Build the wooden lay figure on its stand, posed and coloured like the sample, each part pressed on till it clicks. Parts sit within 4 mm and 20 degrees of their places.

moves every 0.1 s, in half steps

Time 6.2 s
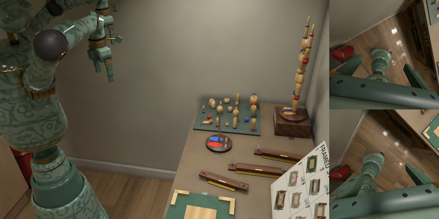C533 R429630520500600501559501419110e412570449 L419624610500600500558500419110e352582636

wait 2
L502500500500500498500
L504500499501500496500
R498498500 L508500497499500494500
R498498500 L514500498499500492500e498498500
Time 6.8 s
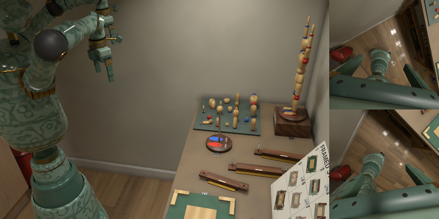C533 R430630520500600501559501419110e412570449 L420624610503600500558499419110e352583636

L518502499499500490500e496496499
L525500497500500486500e496496499
L529500496499502482500e495498503
L535498497499502478500e495498503
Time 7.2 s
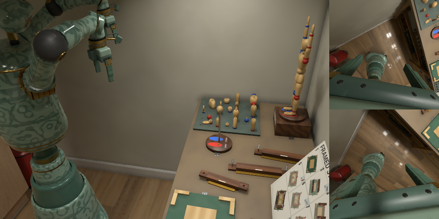C533 R429630520500600501559501419110e412570449 L425625609512599500557493418110e351582636

L541496498499504476500e495498503
L547492498500506472500e495498503
L551490497500508468500e495498505
L555486498503508466500e493498505
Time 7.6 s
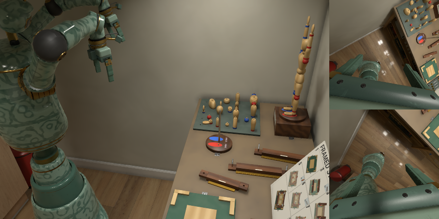C533 R429630520500600501559501419110e412570449 L434624609531595498552482416110e351582637

L559478498505512462500e493498505
L563472497506516456500e493498507
L565464495509518453500e491498507
L566454493511522451500e491498507
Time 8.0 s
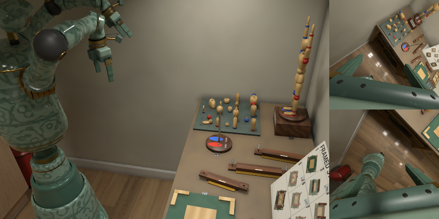C533 R429630520500600501559501419110e412570449 L447618608557582497536473411110e350581638

L562446486513526447500e491498507
L557438480516530446500e491498507
L552432471518534444500e491498507
L544424462522540441500e491496507
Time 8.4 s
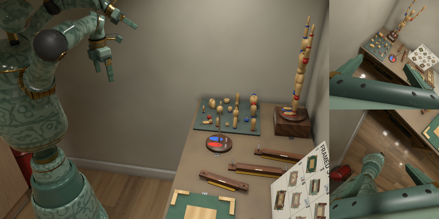C533 R429630520500600501559501419110e412570449 L460606604582557490506475403110e348581639

L527422465529540439500e484496512
L503426490538534443500e473498522
L484432510546530446500e463500531
L470442512552530449500e457500534
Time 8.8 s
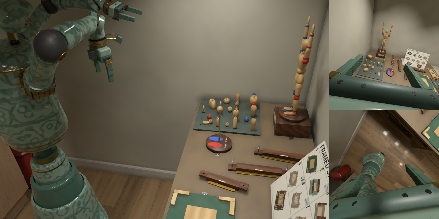C533 R430630520500600501559501419110e412570449 L462591600594525477475505403110e343580642

L460446495556534449500e459502531
L454438467566540447500
L447438446575546442500
L438448435581550439500
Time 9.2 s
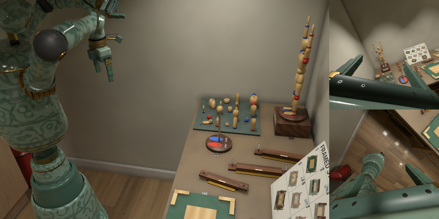C533 R429630520500600501559501419110e412570449 L452579595590504457463558427110e336579647

L426470433583550441500e476498513
L420492438585550443500e476498513
L415516446586550447500e474498513
L413538458587550452500e476498511
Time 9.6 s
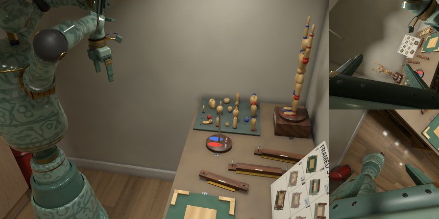C533 R429630520500600501559501419110e412570449 L436577583571506429480597488110e330578650

L413556472589550456500e476500511
L419570491588548460500e477498509
L424580512588548464500e477498507
L429584531587546470500e477498507
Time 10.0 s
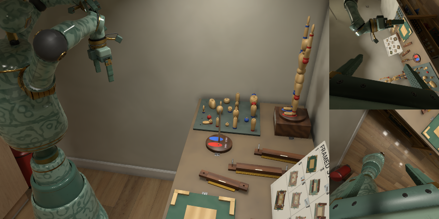C533 R429630520500600501559501419110e412570449 L419591580550536421516586549110e325578652

L437586548586544476500e477498507
L443580565583540481500e479496505
L449574580581536487500e477496505
L455564591578532491500e479498505
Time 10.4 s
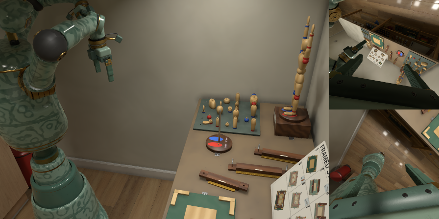C533 R429630520500600501559501419110e412570449 L407608594537571441545542579110e320578654

L460554599575528494500e479498503
L463542606571524498500e479498503
L465530606568520501500e481498503
L467518605564516503500e483498504
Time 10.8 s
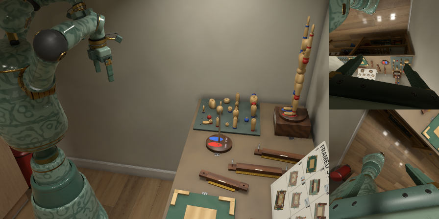C533 R429630520500600501559501419110e412570449 L399618615532592477561499579110e315578655

L470506601560512504500e484498502
L470498597555508508500e484498502
L469490591550504507500e486500502
L470484583546502506500e486500502
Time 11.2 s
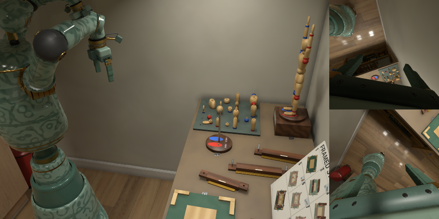C533 R430630520500600501559501419110e412570449 L393618635528595512566472569110e311579656

L471482575541500508500e488500500
L473478567537498507500e490500501
L476478557531496506500e490498501
L477476549528494504500e490498501
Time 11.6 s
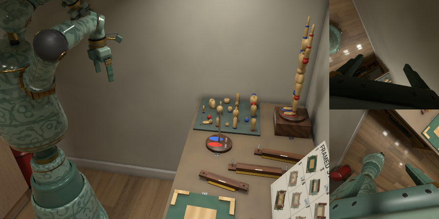C533 R429630520500600501559501419110e412570449 L388614648524591534567459561110e308579657

L478478543526494504500e492500501
L479480535522496505500e494502501
L484484530518496504500e494498499
L487486524514496502500e494498499
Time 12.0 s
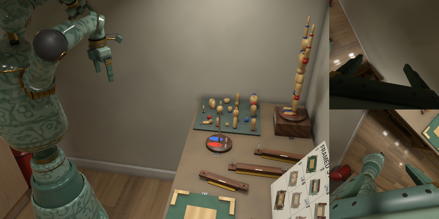C533 R429630520500600501559501419110e412570449 L383610658520584551567451556110e306579657

L487488518512496502500e496500501
L490490513508498501500e498502502
L493494507504498501500
L495496503502498500500
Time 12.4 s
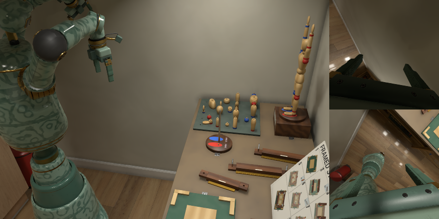C533 R429630520500600501559501419110e412570449 L381608661518581556566448554110e305579657

hold
hold
L500500500
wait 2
B502500498
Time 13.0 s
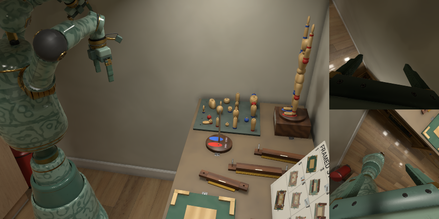C533 R429630520500600501559501419110e412570449 L381608661518581556566448554110e305579657

B504499494
B506498491
B509498488
B511497486
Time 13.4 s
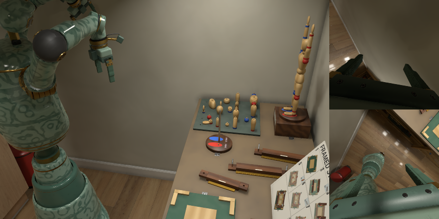C533 R431630519500600501557501418110e413570448 L386608660519581556567448553110e310579658

B513496482
B515496479
B517496476
B519495474
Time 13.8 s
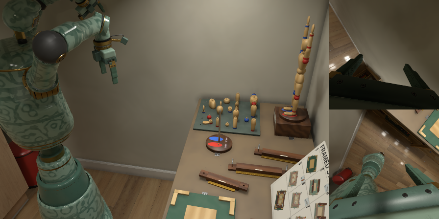C533 R436630515500600501552501415110e413570446 L399608659522581555570448549110e323579661

B521494472
B523494469
B525493466
B526493464
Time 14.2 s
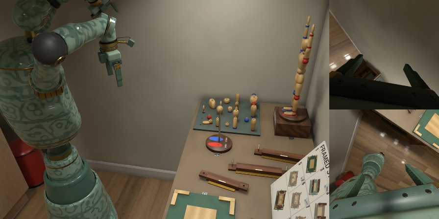C533 R443630509500600501545501410110e414570442 L419608655527581552574448542110e344579664

B527492463
B528492461
B530491459
B531491457
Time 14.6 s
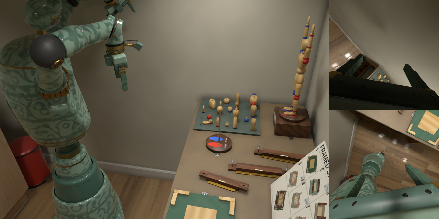C533 R450630501500600501536501407110e415570436 L440608649532581550578448535110e369579665

B533491456
B533491455
B533491454
B534490453
